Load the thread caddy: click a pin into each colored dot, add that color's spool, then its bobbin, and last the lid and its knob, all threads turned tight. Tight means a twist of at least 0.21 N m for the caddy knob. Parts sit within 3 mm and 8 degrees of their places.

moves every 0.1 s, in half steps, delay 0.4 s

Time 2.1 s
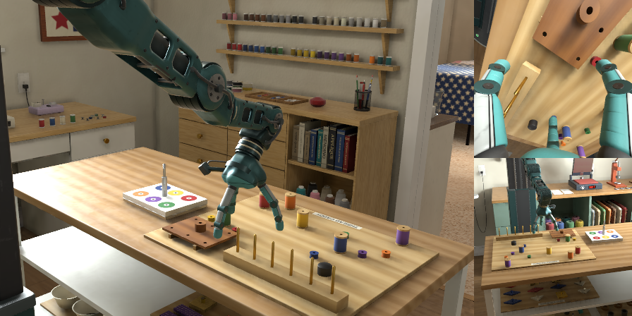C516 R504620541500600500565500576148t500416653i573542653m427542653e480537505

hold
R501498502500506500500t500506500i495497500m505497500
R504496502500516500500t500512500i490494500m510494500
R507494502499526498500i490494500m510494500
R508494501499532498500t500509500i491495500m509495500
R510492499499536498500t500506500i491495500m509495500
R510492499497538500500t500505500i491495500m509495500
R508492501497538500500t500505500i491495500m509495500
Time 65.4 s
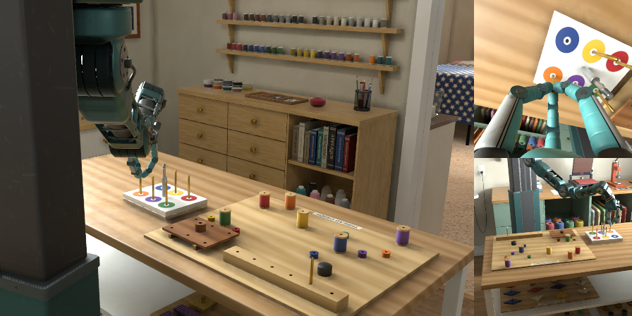C516 R431618623500600501558501418000t500491651i507504652m493504651e441572543

R501518497t500510494i486491491m513491491
R501510497t500503498i495497497m505497497
R501500497t500499500i501500500m499500500
R500498500t500499500
R500492500t500499500i501501500m499501500
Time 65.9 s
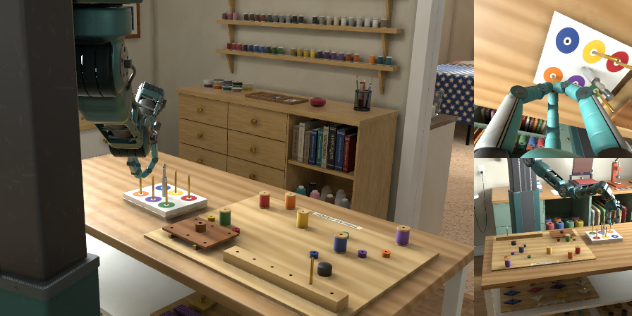C516 R431618623500600501558501418000t500491651i507504652m493504651e441572543

R500472500t500498500i502501500m498501500
R505450496t500497500i503502500m497502500
R525436482500506500500
R548436465499510498500t500498500i503502500
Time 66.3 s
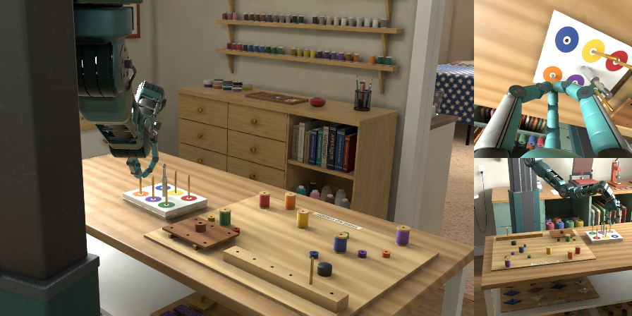C516 R432616622500600500558500418005t500489652i509505652m491505652e441572543

R567456448499516498500t500498500i503502500m497502500
R579478436498520501500t500498501m498501501
R583496430498520501500t500498501m498501501
R582502428498520501500
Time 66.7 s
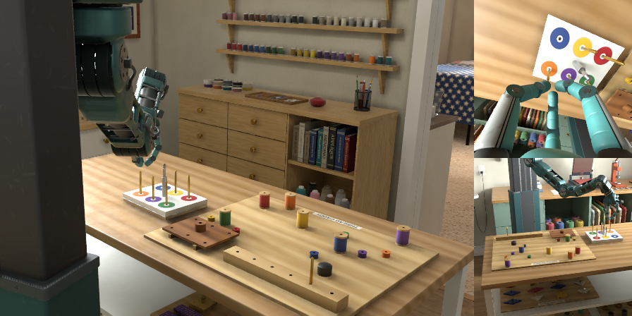C516 R436605619501600500555500416011t500486652i511507652m488507651e443572543

R579504427498522501500t500499500
R579504427498524501500
R578506426499524498500
R578506424499524498500
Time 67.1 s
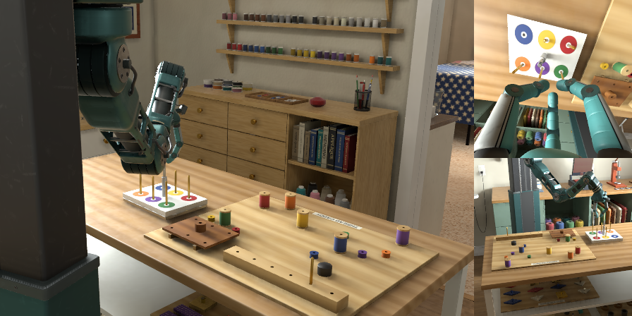C516 R454602604500600500542500409016t500484652i514508652m486508652e451582535

R575506423497524499500
R572506422498524501500
R572506422498526501500
R572506420497528499500
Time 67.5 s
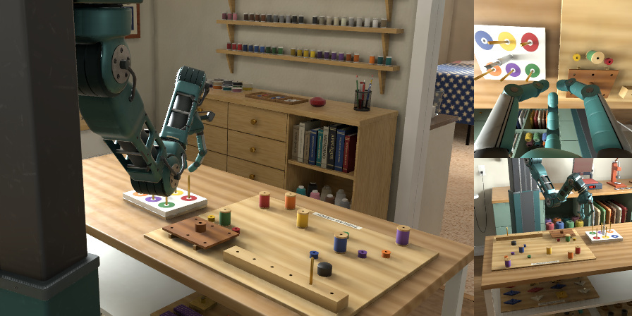C516 R470603588500600500525500403016t500483652i514508652m486508652e458589524

R569506419499530498500
R568506417500530500500
R565504416500530500500
R565506414497530499500
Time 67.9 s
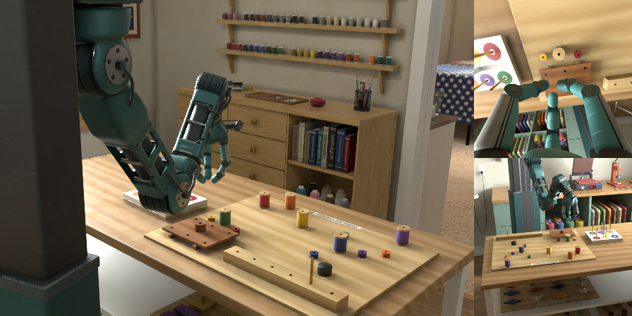C516 R486604571500600500505500400016t500483652i514508652m486508652e464594514

R563506415497532499500
R563506415500534500500
R559506412500534500500
R559506410497534499500
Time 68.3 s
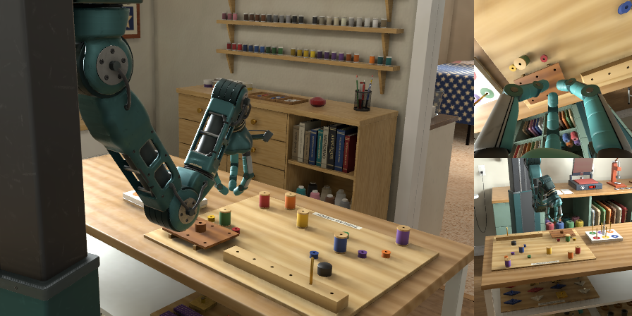C516 R500605553500600500483500402016t500483652i514508652m486508652e468598504

R559504410497534499500
R559504410500534500500
R556504409500534500500
R553504408497536499500
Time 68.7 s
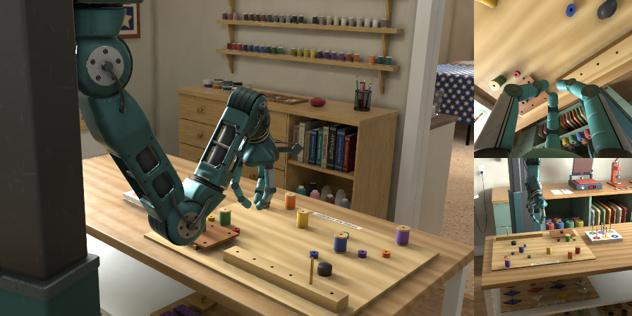C516 R513607534500600500458500409016t500483652i514508652m486508652e472600494

R551504409497534499500
R550502410499534498500
R543504420499530498500
R536506434497524499500
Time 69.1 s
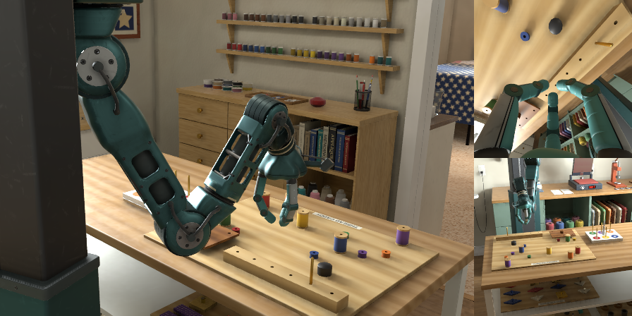C516 R525608514499600500436500423016t500483652i514508652m486508652e475601485

R526510451498516501500
R517514468500512500500
R508510483
hold
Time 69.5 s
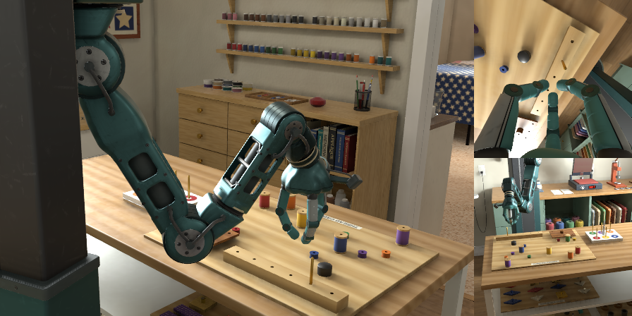C516 R535609496500600500421500439016t500483652i514508652m486508652e478600478

hold
hold
R501512502
R500524500
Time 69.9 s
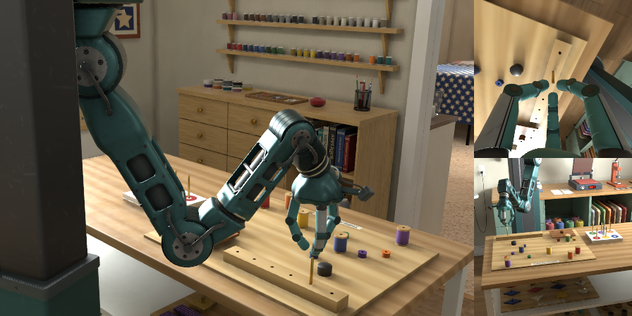C516 R537610492500600500418500443016t500483652i514508652m486508652e477601476

R498528501
R497526499
R500522500
R500516500t500502500i498499500m502499500
R500508500t500505500i496498500m504498500
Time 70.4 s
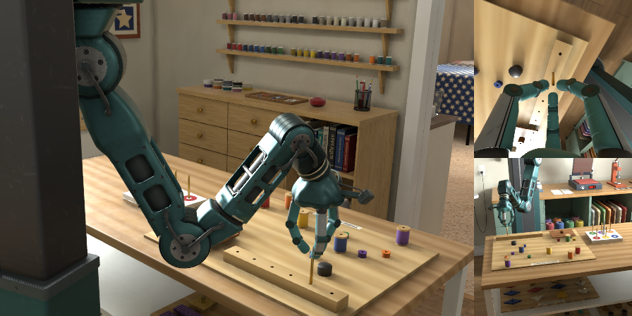C516 R537614492500600500418500443016t500483652i514508652m486508652e475602476

hold
Rt500505500i496498500m504497500
Rt500505500i496498500m504497500
Ri496498500m504497500
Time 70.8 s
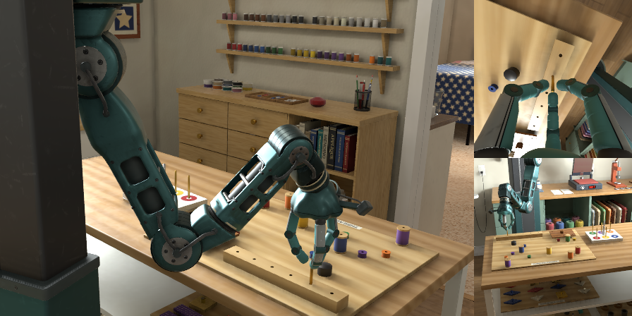C516 R537618492500600500418500443015t500484652i513508652m487508652e472603476

Rt500505500i496498500m505497500
R500496500t500503498i495497497m505497497
R500490500t500509494i488493492m513493491
R500480500t500515491i481489486m520489485
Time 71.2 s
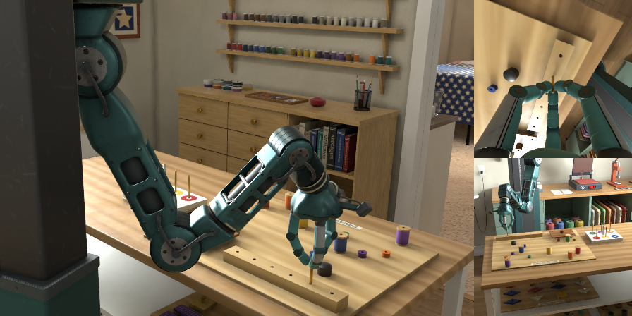C516 R537618492500600500418500443004t500490653i509505653m491505653e472603476

R500468500t500515491i481489486m520489485
R500464500m519489486
R500466500
R498478501
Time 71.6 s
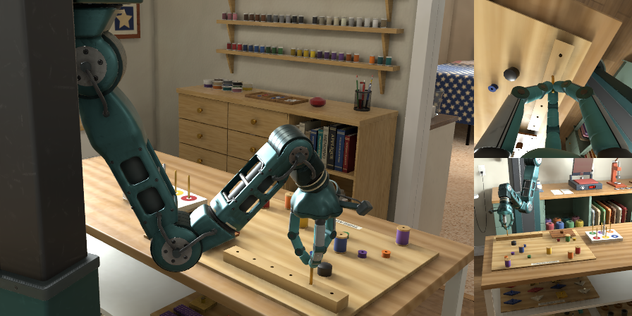C516 R537616492500600500418500443001t500491652i508504652m493504652e474602476

hold
hold
hold
R505490522500496500500
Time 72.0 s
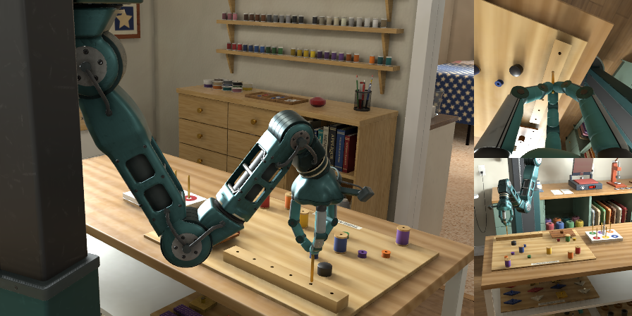C516 R537609492500600500418500443000t500492652i507504652m493504652e478600477

R510482548500490500500
R515482577500482500500
R514486599500478500500
R508486610500476500500
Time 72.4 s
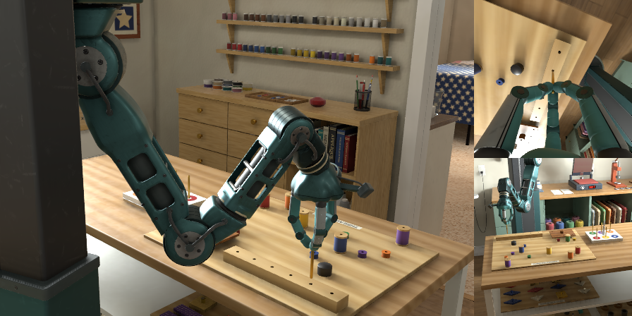C516 R537608493500600500418500442000t500492652i507504652m493504652e479600477

R501486611500476500500
R496482609500478500500
R490478610502478499500
R483478608502478499500
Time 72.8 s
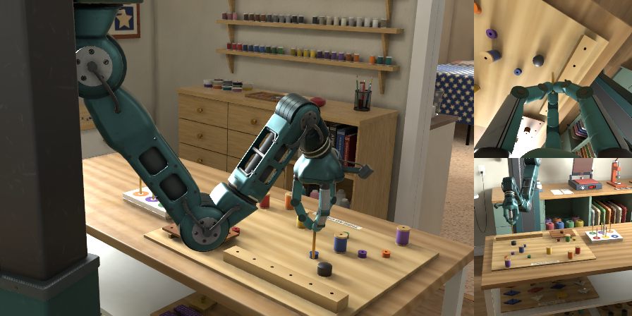C516 R540605513500600500428499431000t500492652i507504652m493504652e484595487

R477478606500478500500
R473474606501478502500
R468474604503480501500
R463474600502480499500
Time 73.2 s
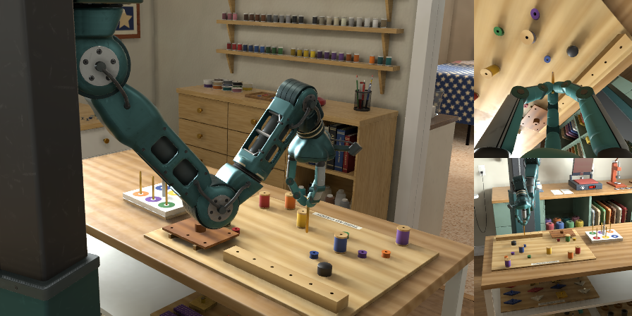C516 R538601536500600499441499420000t500492652i507504652m493504652e487590500

R458474598500480500500
R452472598500480500500
R447474596502480499500
R443474593502480499500
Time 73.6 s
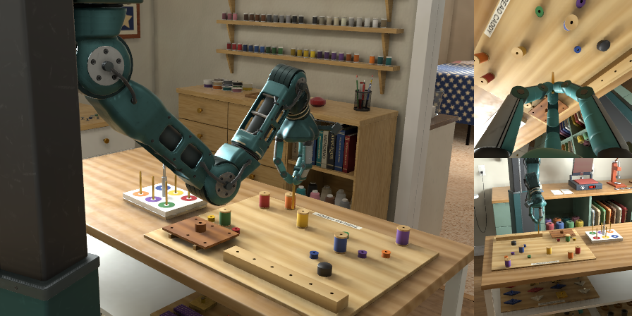C516 R531595559499600499454499411000t500492652i507504652m493504652e487583513

R439474589501482502500
R435474586501482502500
R431476586500482500500
R427478581502482499500
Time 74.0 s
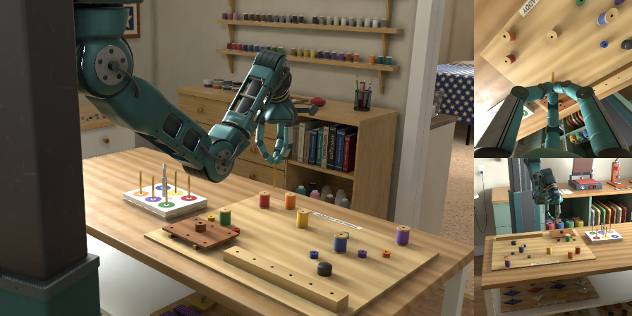C516 R520590580499600499468499405000t500492652i507504652m493504652e483575525

R423478578503482501500
R420480575501482502500
R416480572500482500500
R414482567502482499500
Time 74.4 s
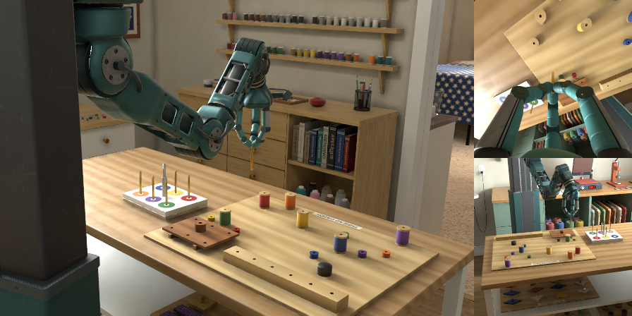C516 R506585598499600498481498402000t500492652i507504652m493504652e476567537

R410484564502482499500
R407486561500482500500
R405486558501484502500
R404488554501484502500
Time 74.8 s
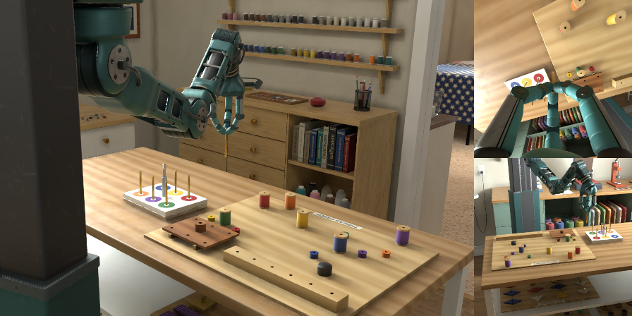C516 R488581614499600498494498400000t500492652i507504652m493504652e467558546

R402492550500484500500
R406496544502484499500
R413500537503486501500
R429508527501488502500
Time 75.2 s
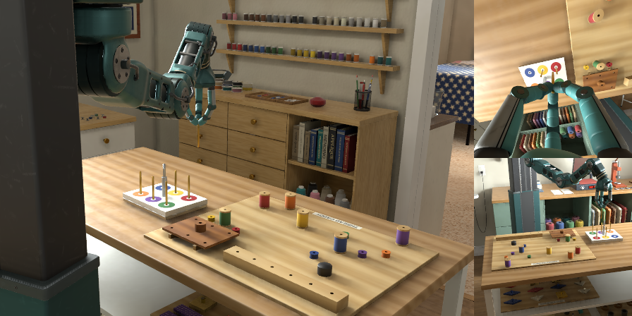C516 R467578627499600498507498400000t500492652i507504652m493504652e457548553

R447512519500492500500
R472508510
hold
R502500499
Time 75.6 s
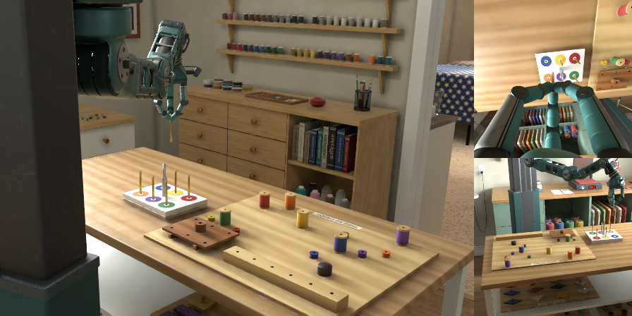C516 R449578635499600497518498402000t500492652i507504652m493504652e447539556

hold
hold
R500500500
R500508500i483488487m518489487e502510499
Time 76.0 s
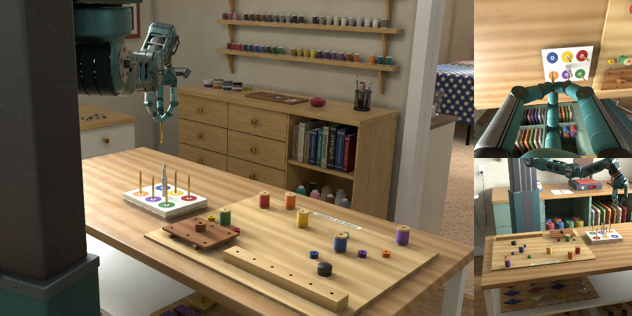C516 R445579636500600498519498402000t500492652i507504652m493504652e445538557

R500522500e500524500
R500536500500498500500i483488487m518488487e500538500
R500546500i483488487e502548499
R500556500i483488487e501554497
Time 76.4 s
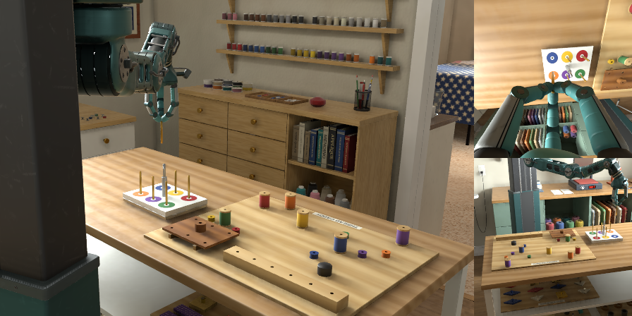C516 R445580636499600498519498402000t500492652i507504652m493504652e445539557

R500556500i483488487e501552497
R500548500i483488487e500548500
R500546500i483488487e500546500
R500546500i483488487m518488486e500546500
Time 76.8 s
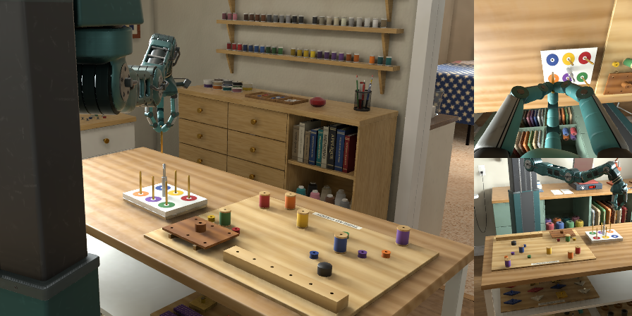C516 R445590636499600498520498402000t500492652i507504652m493504652e445549557

R500544500i483488487m518488486e500546500
R500534500i483488487m518488486e500540500
R500520500i483488487m518488487e502526499
Ri483488487m518488487
